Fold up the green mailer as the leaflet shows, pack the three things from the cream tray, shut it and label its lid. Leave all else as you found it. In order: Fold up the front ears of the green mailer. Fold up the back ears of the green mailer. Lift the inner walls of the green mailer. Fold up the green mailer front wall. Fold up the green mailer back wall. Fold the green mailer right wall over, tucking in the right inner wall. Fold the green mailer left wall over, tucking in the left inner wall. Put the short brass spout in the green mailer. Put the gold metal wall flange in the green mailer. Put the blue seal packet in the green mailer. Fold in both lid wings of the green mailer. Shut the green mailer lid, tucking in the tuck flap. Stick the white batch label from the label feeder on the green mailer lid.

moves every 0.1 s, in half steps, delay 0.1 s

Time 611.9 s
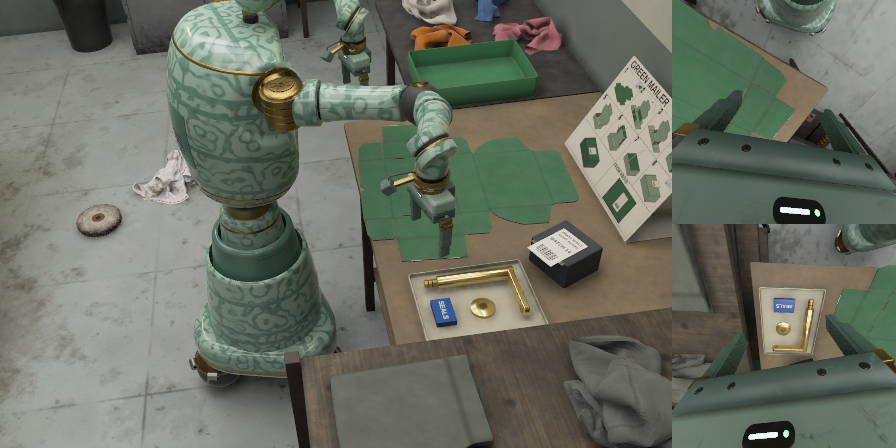C542 R534761530499600500462499593110e535726599 L499778696499600500461500592110e480712765

hold
B499498495
B497492482
B494484465
R498504493 L498498493 B491476450
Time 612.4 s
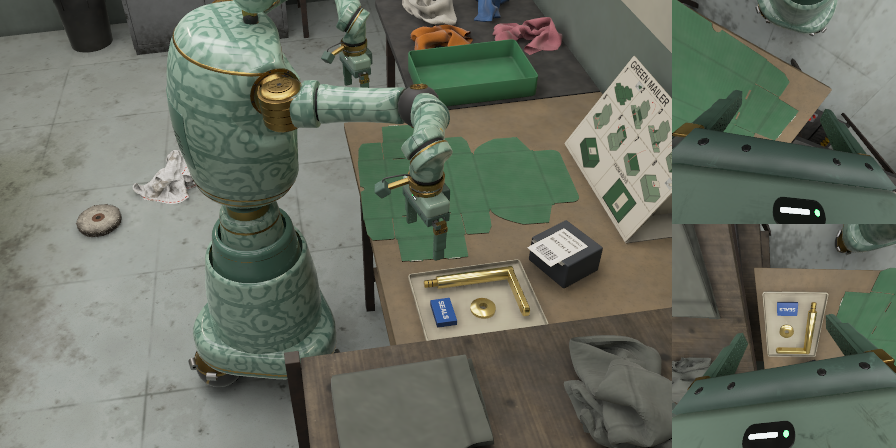C542 R529761525499600500465500594110e534726595 L500778692499600499464500593110e482712762

B489471438
B487469432
B487469432
B488470436
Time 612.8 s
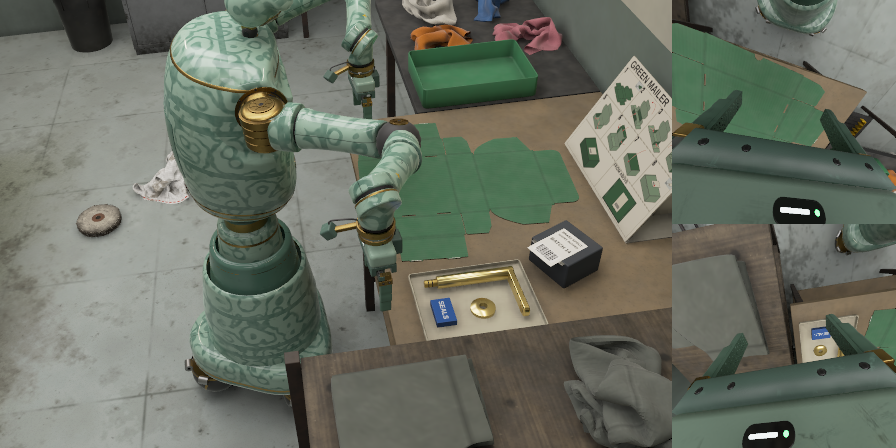C542 R502761493499600501483499598110e521726565 L503778663499600500482500598110e497712738

B490474445
B492481458
B496489476
hold
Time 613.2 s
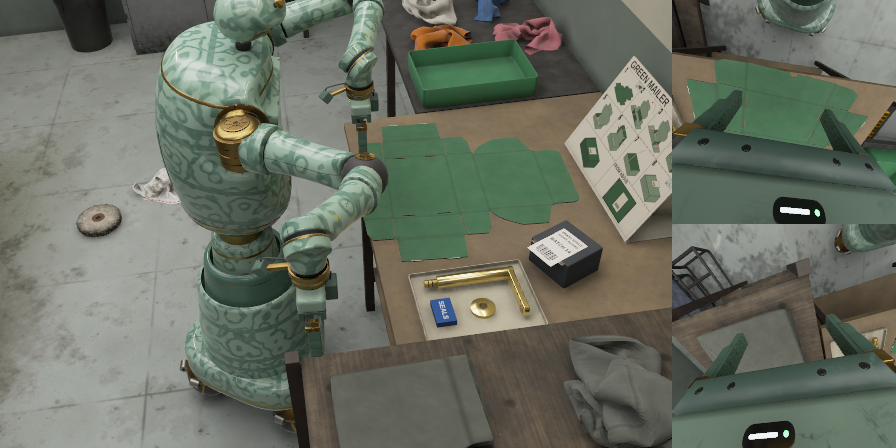C542 R474762471499600501498499600110e501726536 L501778639499600501497499600110e508712710

hold
hold
hold
hold
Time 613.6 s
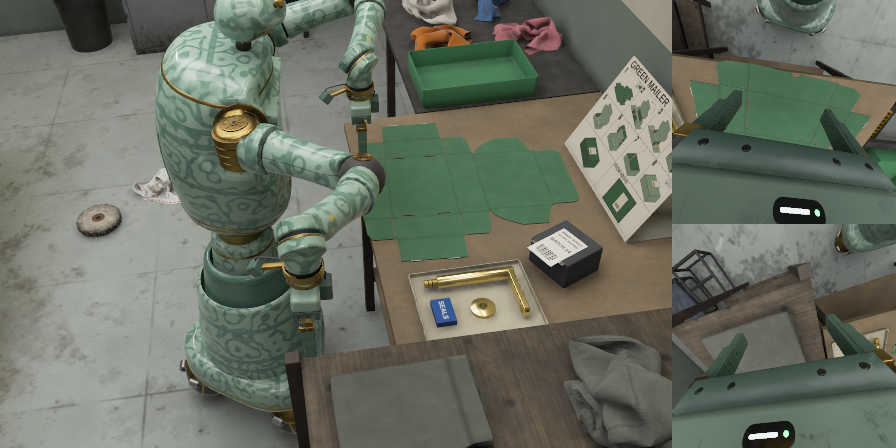C542 R475761472499600501498499600110e501726536 L502778640499600500497500600110e508712710

L500500500
hold
hold
R498498499
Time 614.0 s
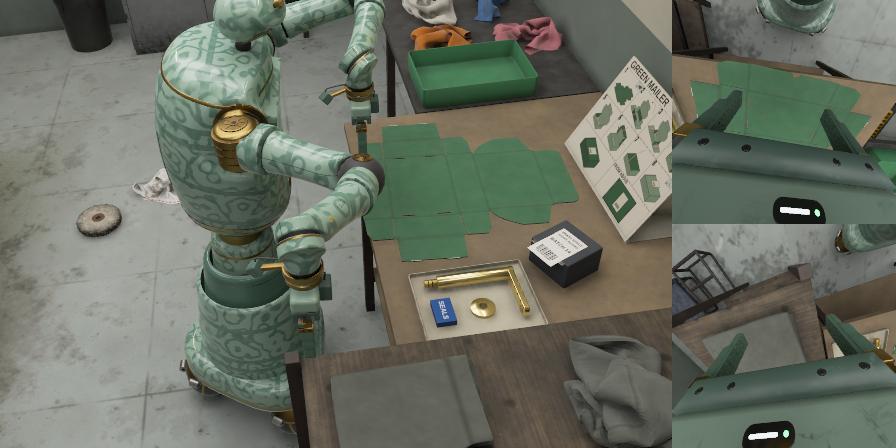C542 R475761472499600501498499600110e501726536 L502778639499600500497500600110e508712710

hold
hold
R499490502e499488502 L497488500e488460495
R497474500e495470503 L497472500e474416491
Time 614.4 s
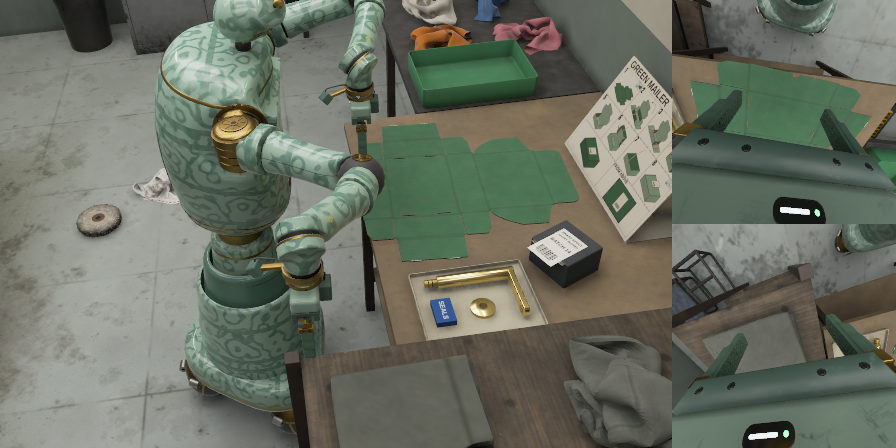C542 R475761471499600501498499600110e501726535 L502778639499600500497500600110e508712710

R496456502e489452504 L497454500500500497500e463394488
R496448502e488446505 L497448500e465400489
R499452502e488450505 L500450500e468414489
R503462500e491460505 L503462500e475430490
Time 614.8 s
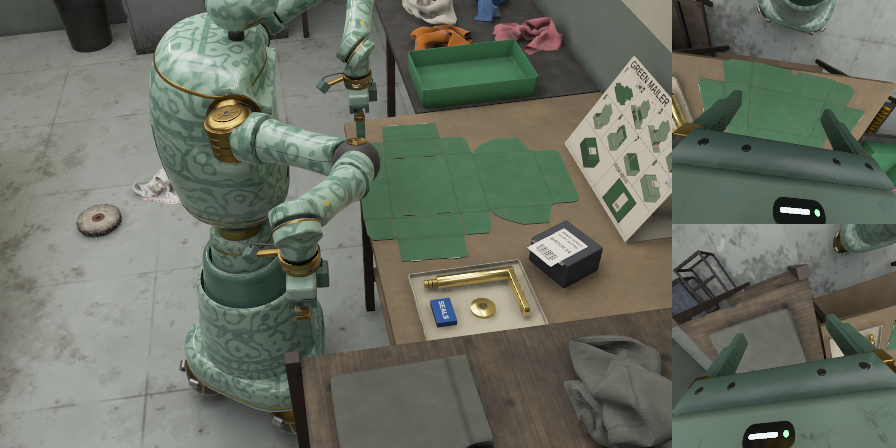C542 R474752472499600501498499600110e499717536 L501768639500600500497500600110e502693708

R503478500e495476503 L502480501500500503500e483450489
Le491474492
L500500500
R502500501
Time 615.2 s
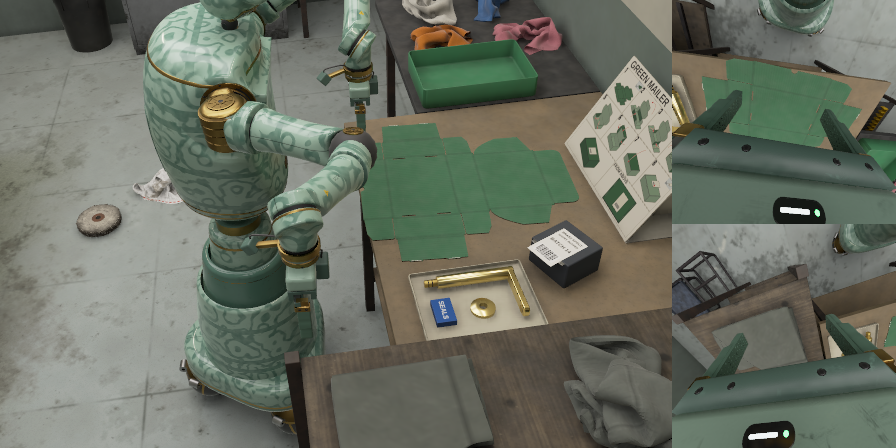C542 R474748472499600501498499600110e498712537 L501765640499600500497500600110e498682706

hold
L499496502498500499460
L504514527498500499460
L513542568498500499460
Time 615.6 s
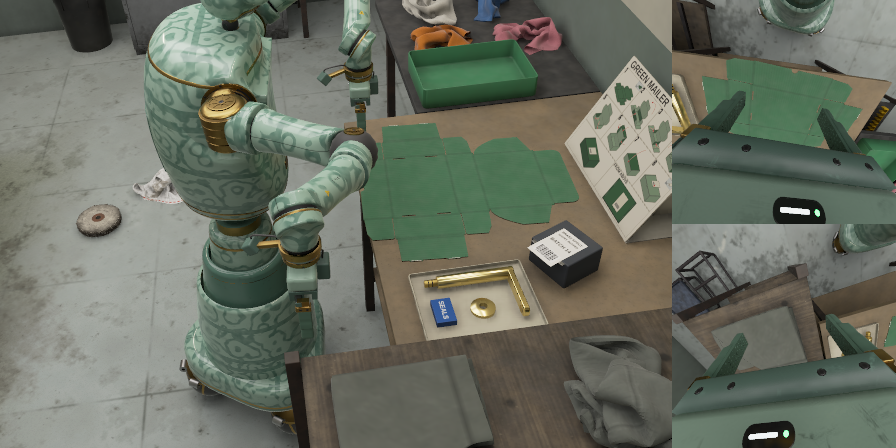C542 R475748472499600501498499600110e498712537 L502765640499600500497500600086e498682706

L519564602496500499479
L520568610494498501500
L518568609496498499500
L518566606496500499500
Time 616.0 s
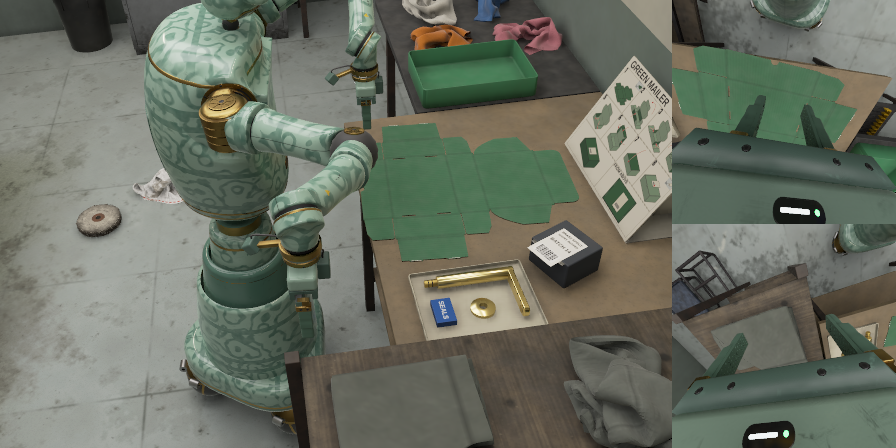C542 R475748472499600501498499600110e498712537 L505778660499600496496504600050e498690724

L518568609496500499500
L518568609496500499500
L518568609497500497500
L520566608497500497500
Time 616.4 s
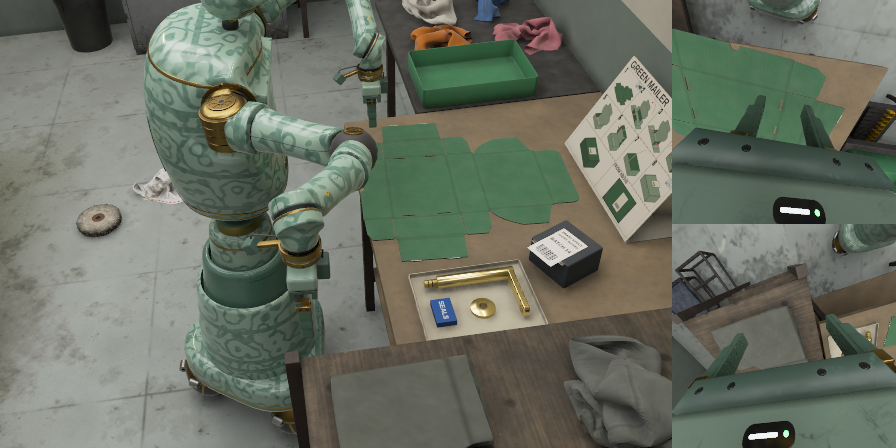C542 R475748472499600501498499600110e498712537 L509792682500600492496508600050e491703745

L514548580e453552560
L505522538
L501504508
L500498497500500500500
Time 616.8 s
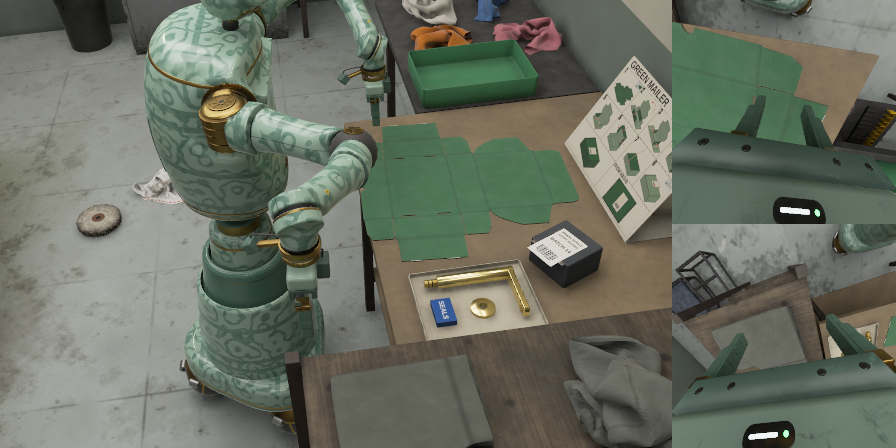C542 R475748472499600501498499600110e498712537 L511801696501600491496509600050e482713758

hold
hold
hold
R494500501500500503500 L500498500
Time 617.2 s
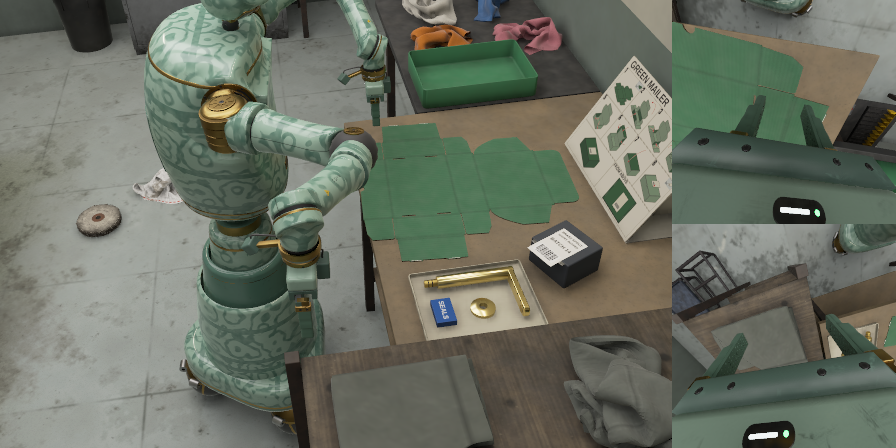C542 R475748472499600501498499600110e498712537 L511801695501600491496509600050e482713758

R487502500501502508500
R482502500500502513500
R473502501502504517500
R466500503502504523500
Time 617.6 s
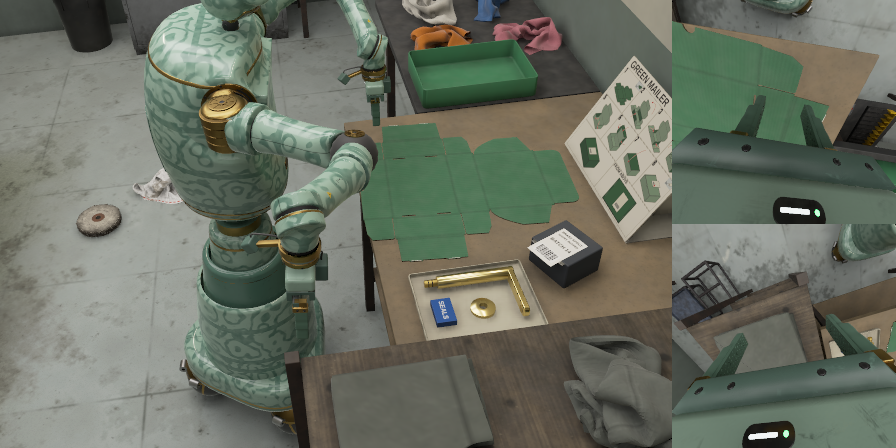C542 R471749472491600501499499600110e498714537 L511801695501600491496509600050e482713758

R459498502501506530500
R453496503500506534500
R446492505501508540500e497542495
R441488505500510544500e494548492
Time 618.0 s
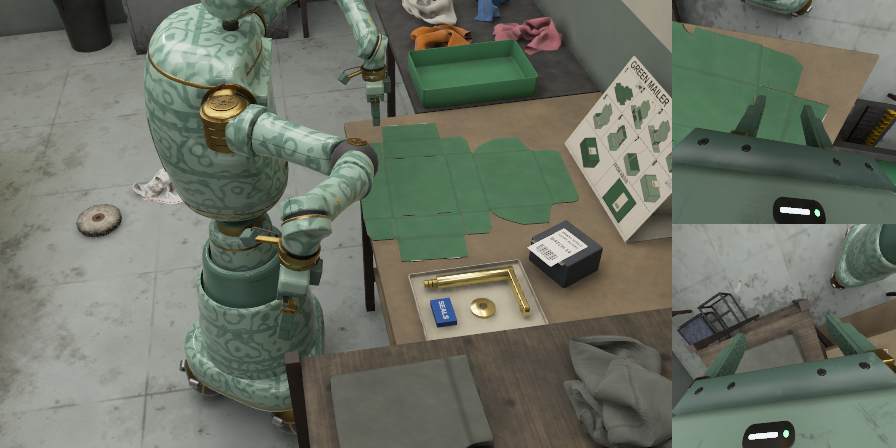C542 R463748472471596503503498600110e498718537 L511801695501600491496509600050e482713758

R438480506500510550500e492550494
R437470507499512554500e491548492
R437460510498514558500e488552493
R441448511497514563500e485556493
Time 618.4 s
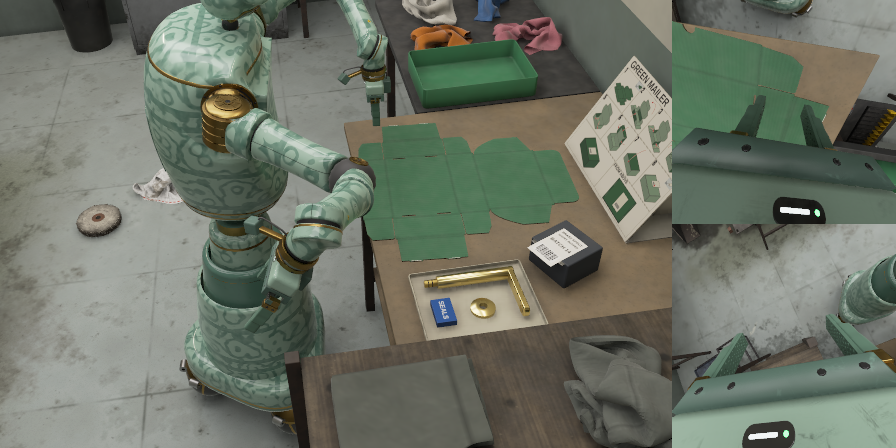C542 R451743474439579506512501599110e497728535 L511801695501600491496509600050e482713758

R447436513495514569500e481560492
R457426517493516575500e475564492
R469416521492518579500e471564491
R488408524491518583500e465566492
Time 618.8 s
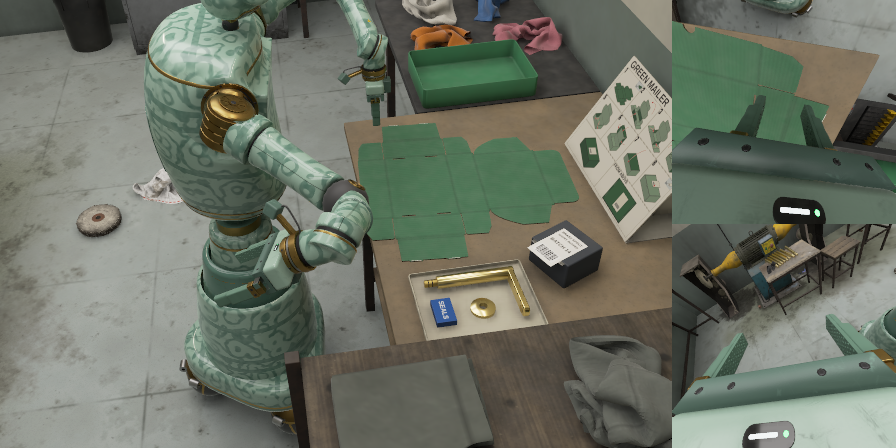C542 R441729477409540512519514597110e493740534 L511801695501600491496509600050e482713758

R509404526488518586500e459566490
R533404530484516591500
R557408535483516595500
R585420539479516600500
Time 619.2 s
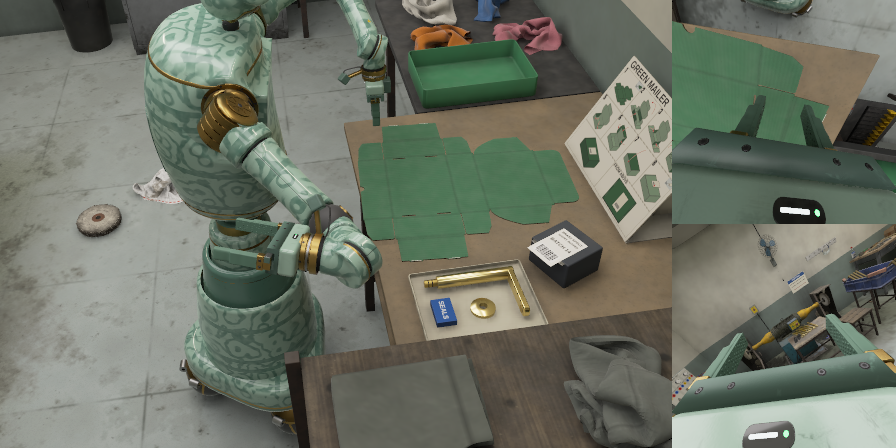C542 R445709483404481523515535592110e485753532 L511801695501600491496509600050e482713758

R611440545477516603500
R634462549476516607500
R651488556474520609500
R667514569472528609500
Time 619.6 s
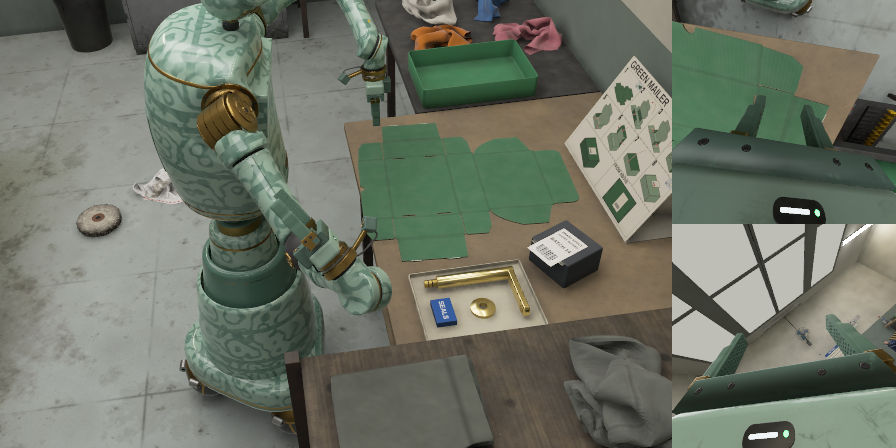C542 R469698492444427540491553585110e472766530 L511801695501600491496509600050e482713758

R678544583465542604500
R684574601450562594500e405516473
R682612615427580575500e400500464
R667642624400586545500e404484459
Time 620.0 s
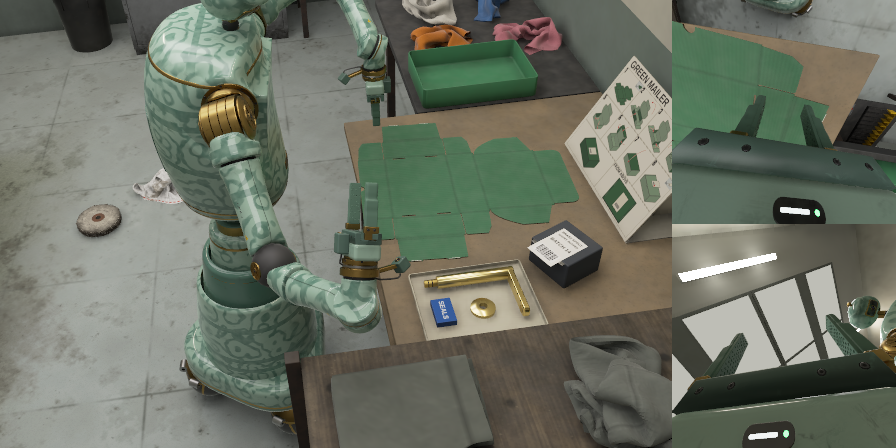C542 R511713514528436571480568570110e449772524 L511801695501600491496509600050e482713758

R638654622383578509500e418474461
R603642623378560474500e436468465
R571610624393536447500e456468471
R547574631416516432500e478470476
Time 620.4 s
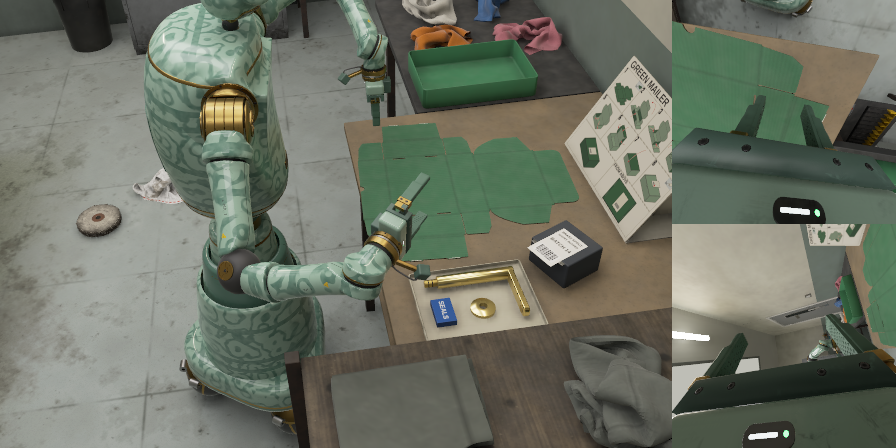C542 R533739536559488580505599511110e438768518 L511801695501600491496509600050e482713758

R532542633441506427500e494476482
R525520630465506432500e506482487
R526512618485512446500e515486492
R532518597499520470500e521488494
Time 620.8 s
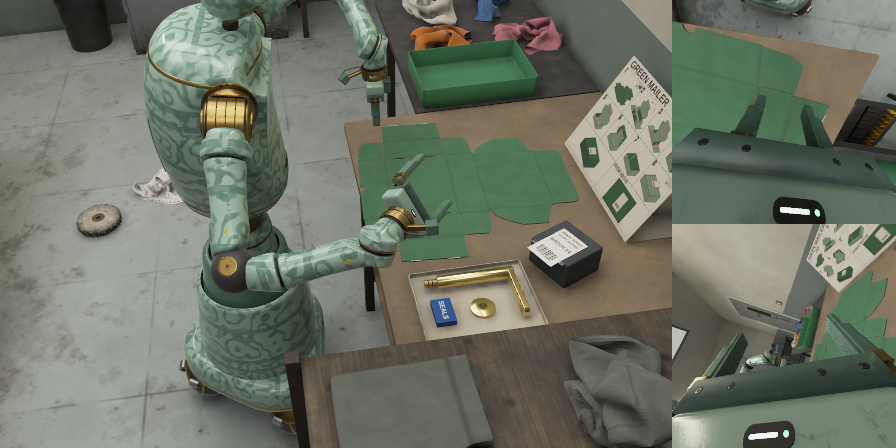C542 R541749566560487579553581473110e437763514 L511801695501600491496509600050e482713758

R534534575507524498500e524488494
R536558556512526523500e524488494
R534582544515528544500e524488496
R526606535514528561500e524488496
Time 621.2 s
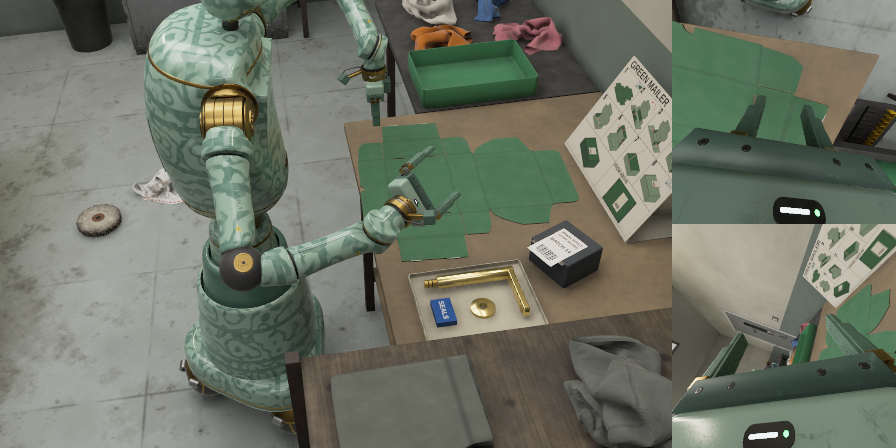C542 R548758578572487568543586471110e440762513 L511801695501600491496509600050e482713758

R510626529515526575500e524488496
R494638526518526585500e527490499
R478638526523526594500e530492502
R465624526532530599500e535496505
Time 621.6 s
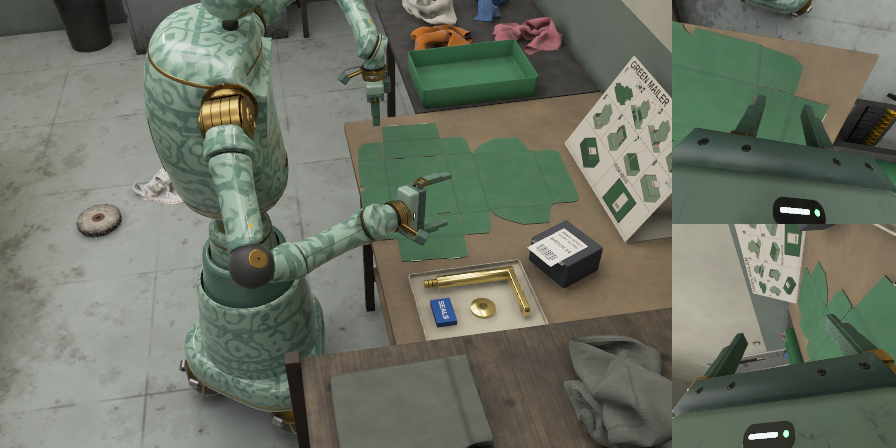C542 R549785584581523554485597480110e445760513 L511801695501600491496509600050e482713758

R459600528536536598500e538498508
R461574528538542592500e539500512
R464550527537546580500e540502515
R467532527532546571500e537504515
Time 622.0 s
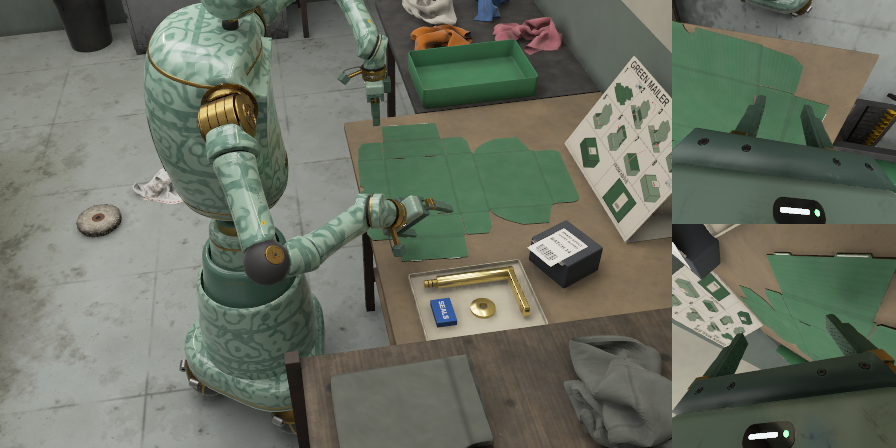C542 R541804590565561545427566516110e452760515 L511801695501600491496509600050e482713758

R468520526529546566500e537502515
R470512524525546560500e538500516
R469508521519544555500e536500517
R469504521515542551500e536500517
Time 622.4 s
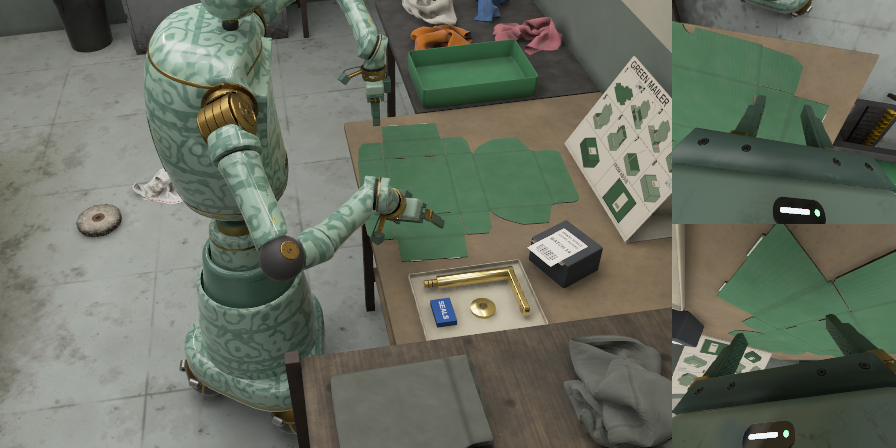C542 R535808595547578541418523552110e460761518 L511801695501600491496509600050e482713758

R469500518510542547500e536496517
R469498516507540545500e533496517
R469496513504538542500e531494516
R468494510501536537500
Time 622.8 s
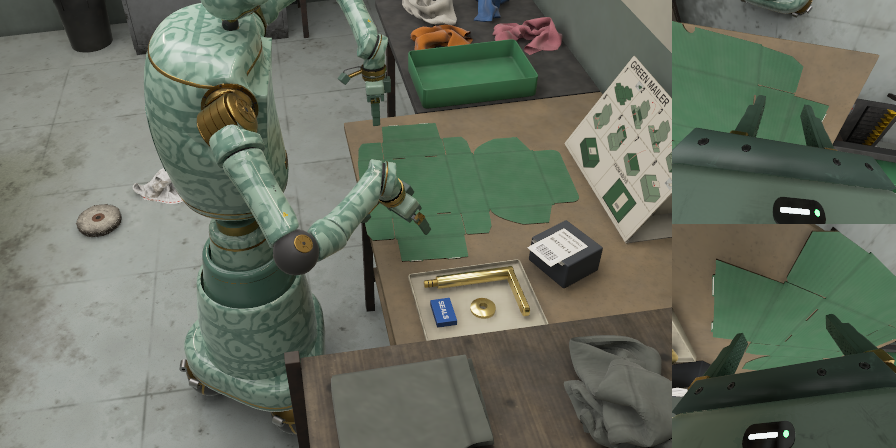C542 R528808599530589535435492575110e467760522 L511801695501600491496509600050e482713758

R470492508497532531500
R472490505496530530500
R475488505494530526500
R477488502494528523500
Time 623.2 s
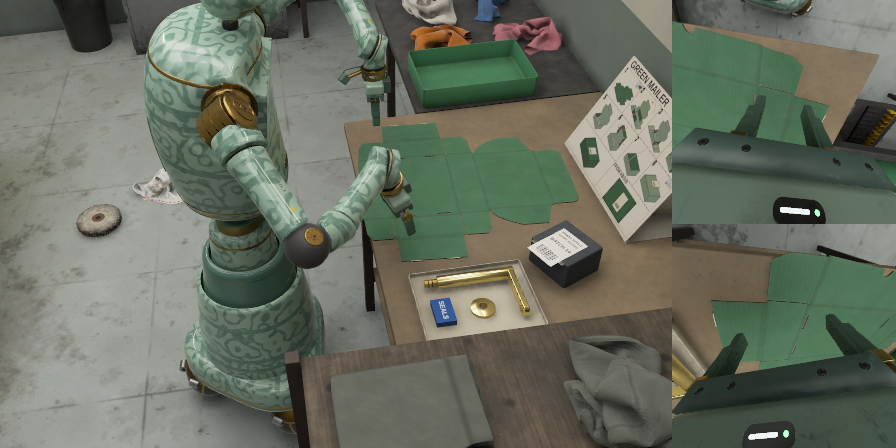C542 R522807600516595528457481588110e472759525 L511801695501600491496509600050e482713758

R479488501491524521500
R482486500490522518500e521494512
R483486499490522515500e518496513
R487488497493520512500e515494510
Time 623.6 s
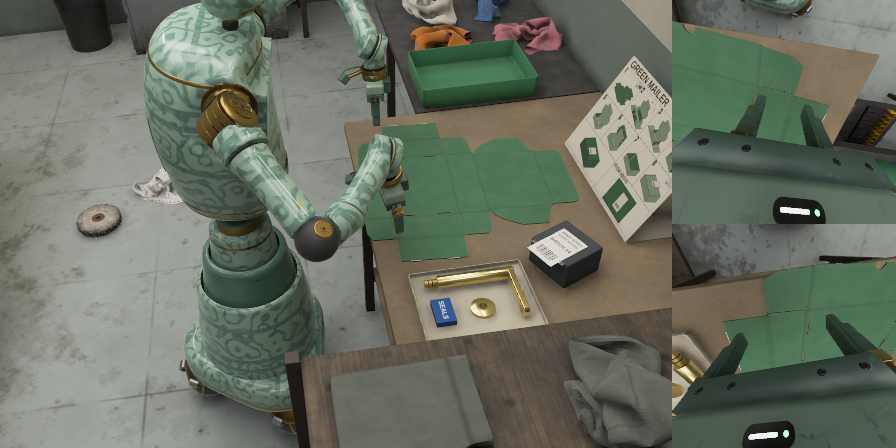C542 R518804600507598520476483596110e477757527 L511801695501600491496509600050e482713758

R488488498492516509500e515492507
R490490497491514508500e514494509
R490490497492512506500e512494507
R493492496495510506500e510494506
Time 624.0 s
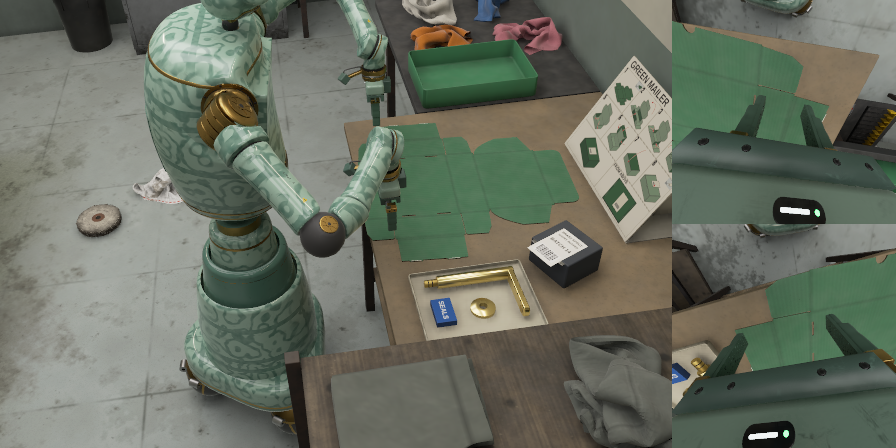C542 R516802600502599513489487599110e480756529 L511801695501600491496509600050e482713758

R494494498495508506500e509496505
R497494497495508503500
hold
R497496500499502502500
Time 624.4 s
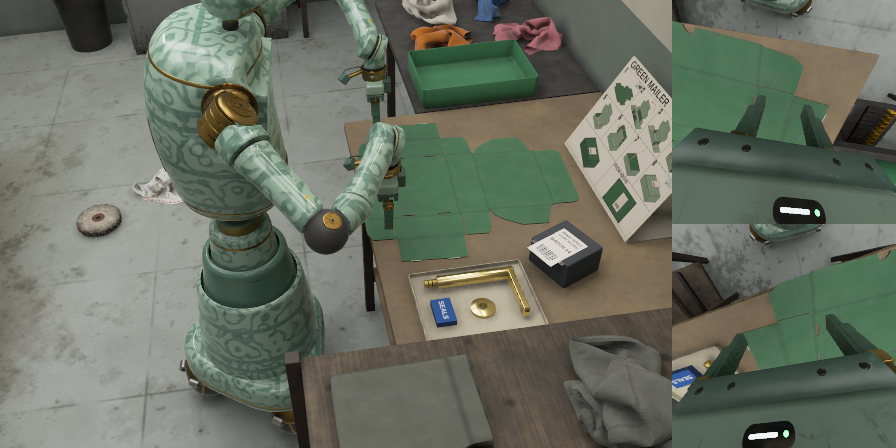C542 R515801599500600509496491599110e482754530 L511801695501600491496509600050e482713758

hold
hold
R498508499498500499460 L497508500
R499544502498500499460 L496548502
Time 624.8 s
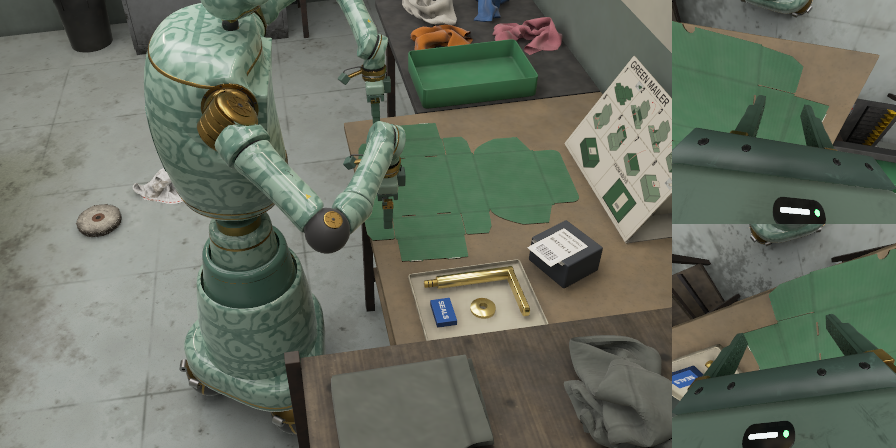C542 R515801599499600509496491600107e483754530 L511801695501600491496509600050e482713758

R500584503500500500460 L496590502500498500500
R500596503500500500480 L496602502
R500584500e472548515 L496586502
R499558502 L494558501
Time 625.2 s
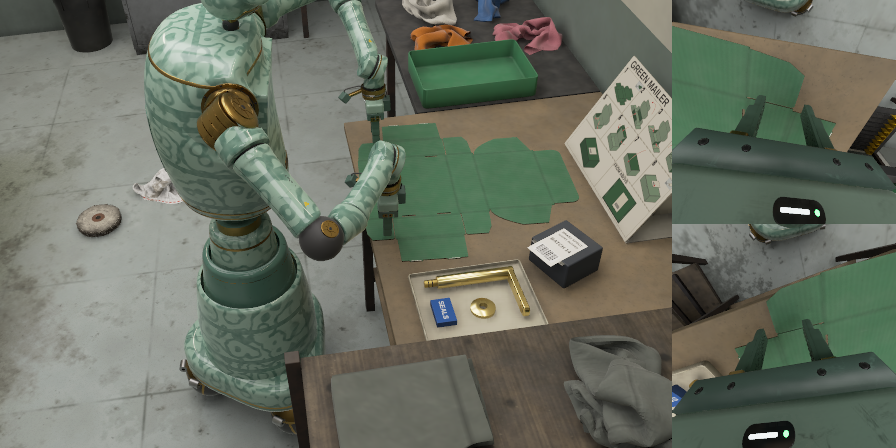C542 R515819600499600508496492600050e478764533 L510820696500600491495509599050e485724755

R499534502 L496534499
R499516507 L499518492e501522496
R498508512 L502510488e501522496
R499508517 L503510481e505520491
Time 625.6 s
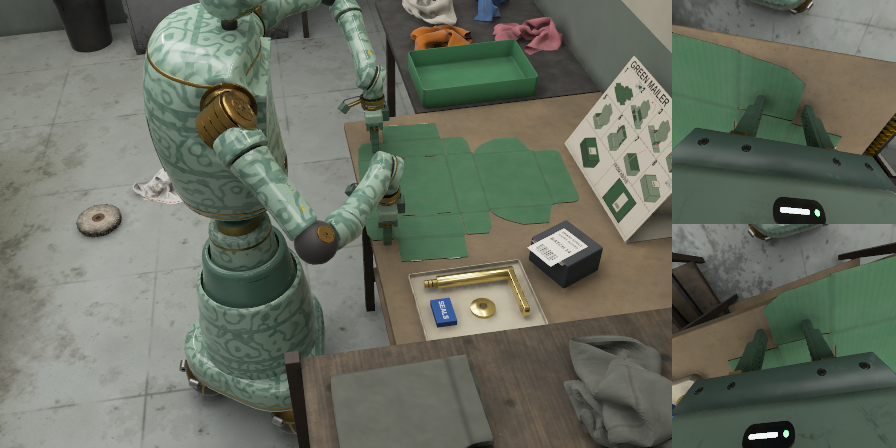C542 R515823600500600507496493600051e477766534 L510824695501600492496508600051e486727754

R499508523 L502508476
R498504522 L502506478
R500500516 L502502486
R501496511 L502498491
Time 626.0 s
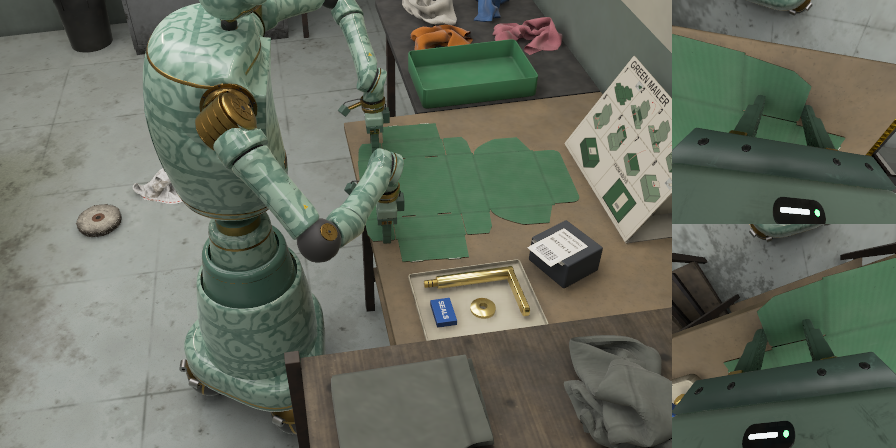C542 R515823602500600506496494600051e478766537 L510824693500600494495506600052e487728752

R499490510 L502492491
R498482512511500499500 L502484491488500498500
R498476512516500500500 L499476489484500497500
R496468515520500501500 L497468487481500497500
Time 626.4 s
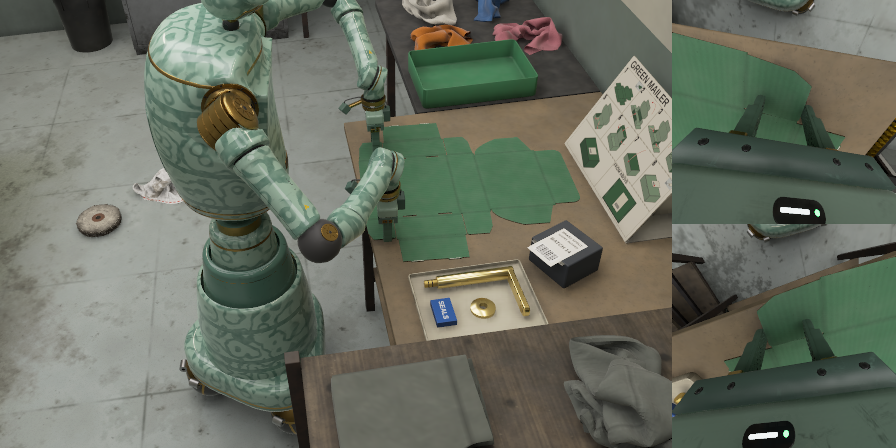C542 R515821602500600509496491600051e478766536 L510822693500600490495510599052e486728753

R496462517520500501500 L498462483480502499500
R496458523522500502500 L501458477479502501500
R497458529523500501500 L500456472477500499500
R496458536523500501500 L500456466477500499500
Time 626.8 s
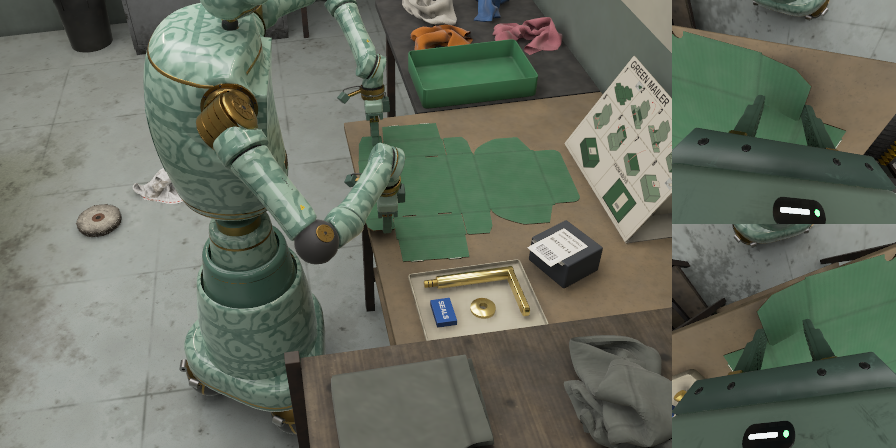C542 R515813604500598520496480598052e477763532 L510814692501598479496521598052e481725758

R497468531523498501500 L500466469477500499500
R497504487527498502500 L498504514474500499500
R501542443531500503500 L497544560470500498500
R501558449528502500500 L498560553473500498500
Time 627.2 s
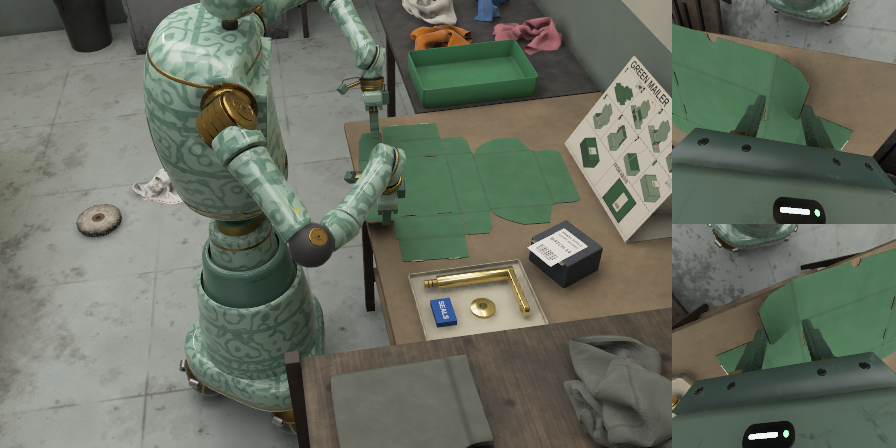C542 R515812601498593537496463593050e469763525 L510813694501593463496537593050e472727765

R499548486523502501500e454526490 L498548514477500496500
R498522522516500500500e483526512 L501520477483500499500
R499490538511500499500 L502490463487500500500
R499464538 L502464460496500499500
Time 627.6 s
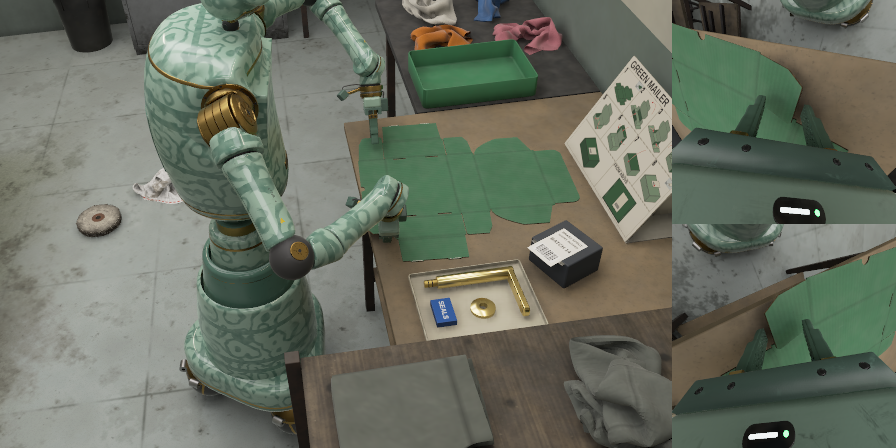C542 R515818602498588548497452588050e464766525 L510819694502587452496549587050e469732766

R497456534497500500500 L498454465503500500500
R498456540490500499500 L501454459510500501500e531472484
R497464550484500500500 L501464452514500502500e548472470
R497470560 L502470442
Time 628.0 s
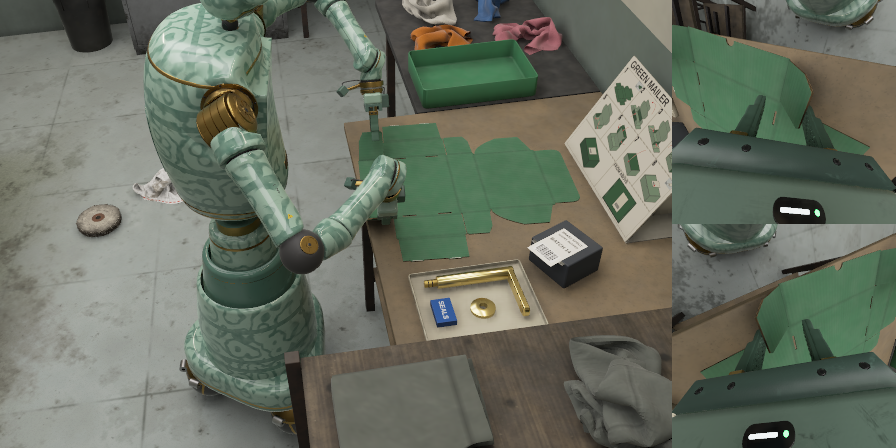C542 R514809610499589545496455589050e469766528 L510810685502589455496546589050e473728765

R496474564 L501476436504500501500
R495488569 L502488429
R497504573 L503502427
R498524568500500500500 L504522430
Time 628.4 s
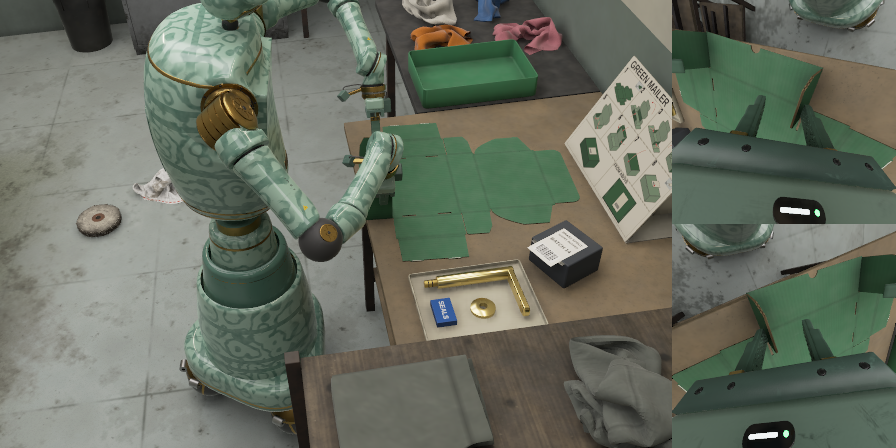C542 R514806624499591542497458591050e478767537 L511807672502591458496542591050e483726756

R498538561 L503538437
R496548546 L500548453
R496548530 L500546469
R498532514 L500530484
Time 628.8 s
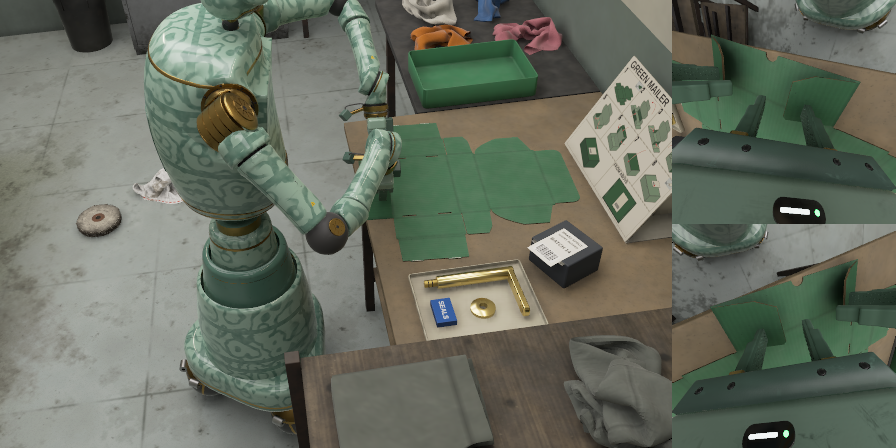C542 R513814635498591542497458591050e481772548 L511815660501591458496542591050e491731746

R499506502 L498506499
R501468480e501490483 L499468520
R501440459 L498442543
R502440439 L496442561
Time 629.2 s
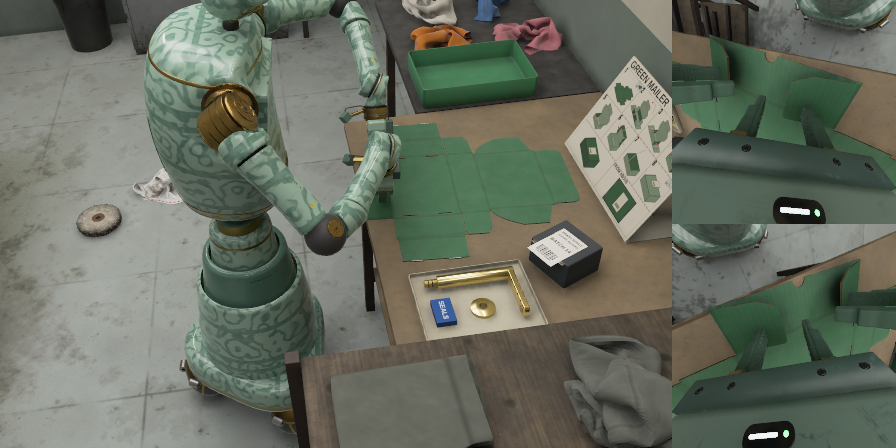C542 R514812634499591542497458591050e480773548 L512813662502590457496543590050e492732746

R503458427 L494460573
R503484422 L496484577e450478554
R510500425499500502500 L505502575503500500500
R553502443490500499500 L550500562510500501500
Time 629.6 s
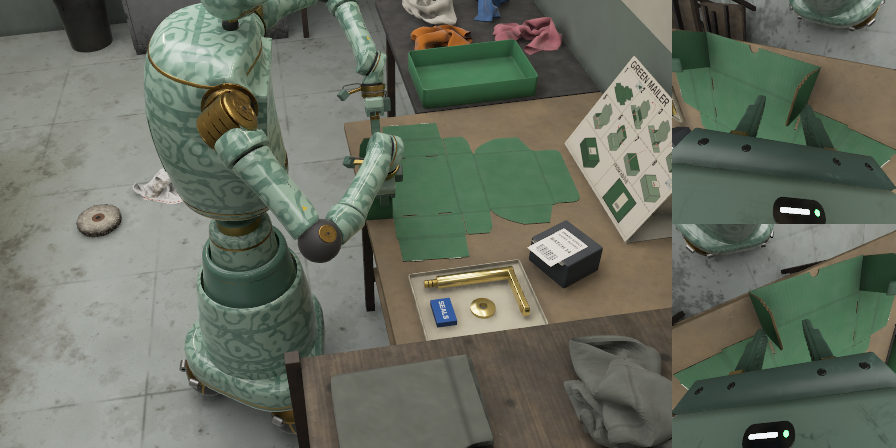C542 R515806617499591542497458591050e477766534 L511807678502591458496542591050e480725759

R603492458480500499500 L596492551519500503500
R628486468476500501500 L623484543523500501500
R632482470476500501500e572464563 L627482541526500501500
R628480468476500498500e568464572 L626480540526500501500
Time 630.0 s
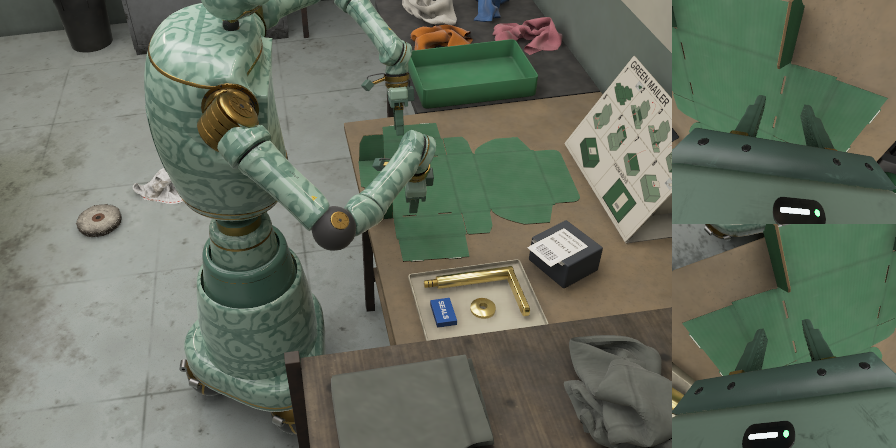C542 R535805610498595530497470595050e486760539 L531806687501595469496531595050e485723755

R628480468474500497500 L626478540524500499500
R631482468474500497500 L624482541524500499500
R624482470477500496500 L619484539523498501500
R576488480485500496500 L576490524516498500500
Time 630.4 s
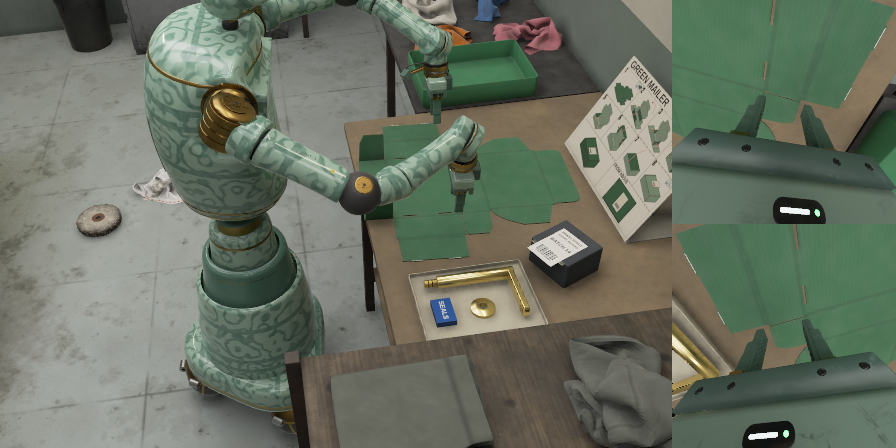C542 R562801603498599513496487599050e500751555 L557802696500599486496514599050e497721740

R526494491493500496500 L526494509
hold
hold
hold
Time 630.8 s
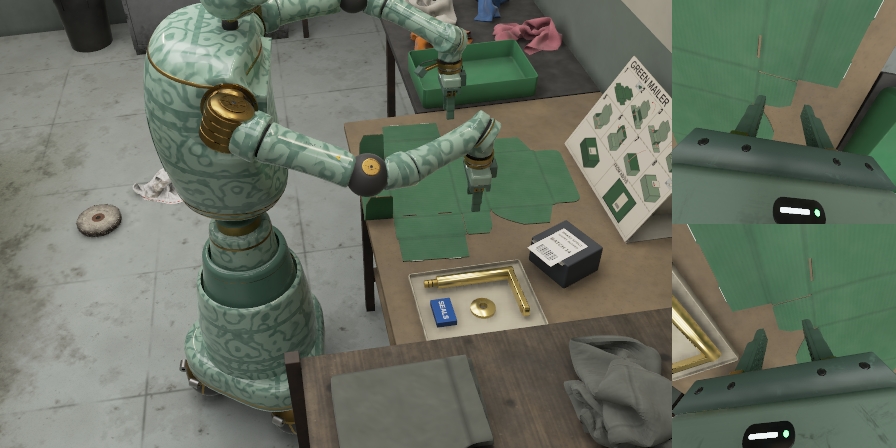C542 R568800601500600508496492600050e504746564 L563801698500600491495509599050e501723732

hold
R502546501 L503548500
R503590503 L504592498e508554468
R505606504 L504608498e508564462
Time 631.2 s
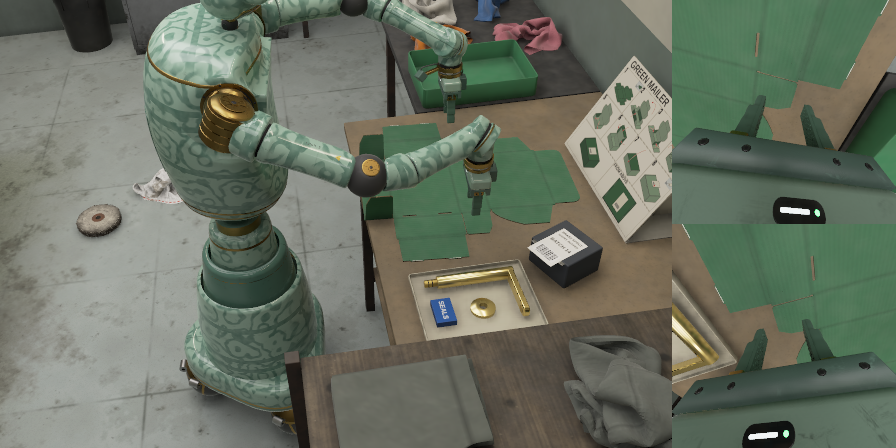C542 R568806602500600508496492600050e504747565 L563807698500600491495509599050e501725731

R503588503500500497500 L506588499e504556464
R499560502 L500560500
R497532503501500496500 L498534499
R499516507 L498516493
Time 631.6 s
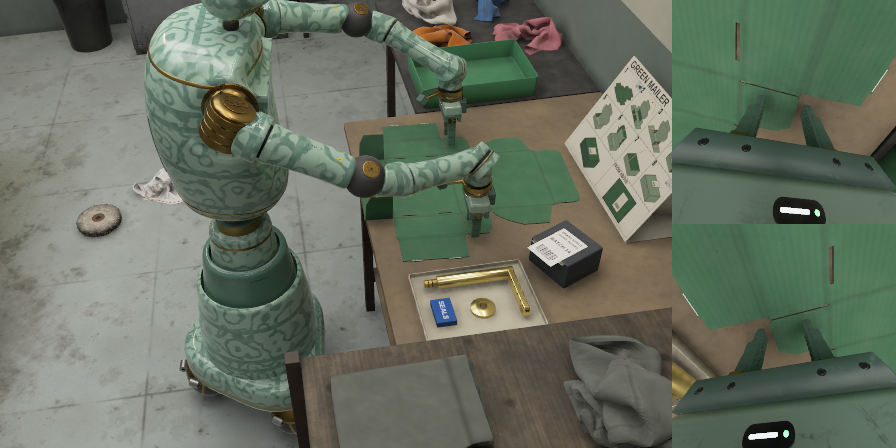C542 R569822602500600508496492600050e503753572 L564824698500600491495509599050e502736723

R500510513 L500508487
R500506518 L500508482
R501506524 L501508477
R500502518503500500500 L501504480
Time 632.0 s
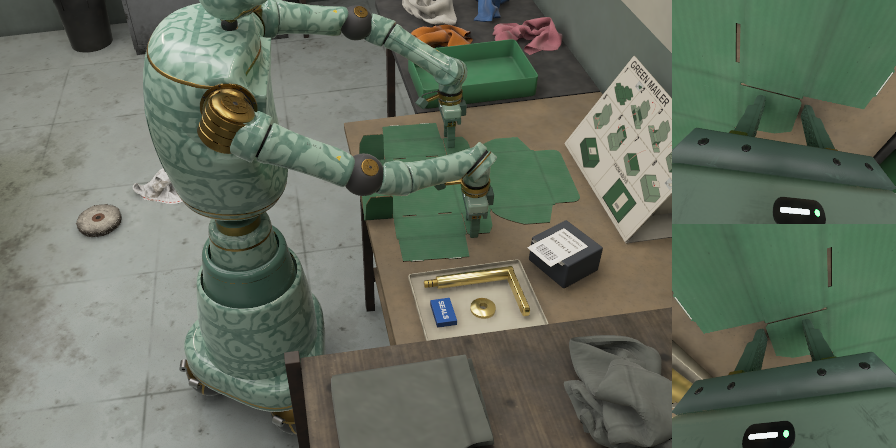C542 R569823604501600507496493600051e503754574 L564824697500600493495507600051e502738721

R500498513 L500500484
R499494510 L500496487
R499490510 L499490489
R498482512510500501500 L499482489490502499500
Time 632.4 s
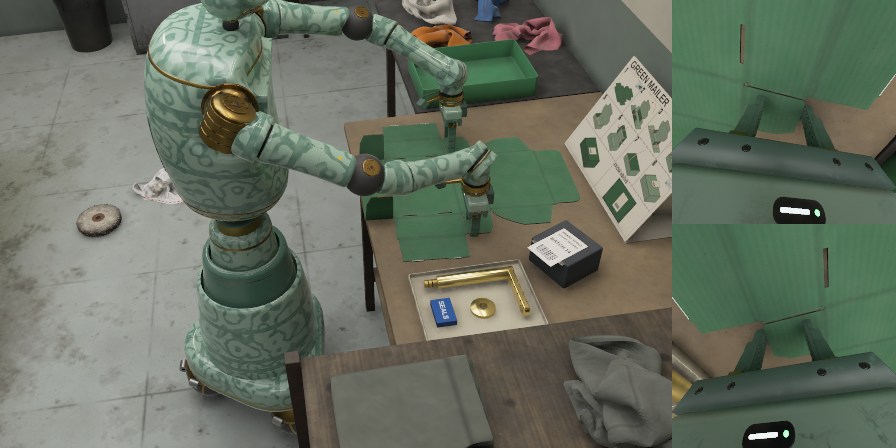C542 R569823604501600507496493600051e503754574 L564824696500600493495507600051e503737721

R498476514516500503500 L499476489484502497500
R497470516517500504500 L500470484481500497500
R497464519519500503500 L500464482480500499500
R498458524520500501500 L499458476480500499500
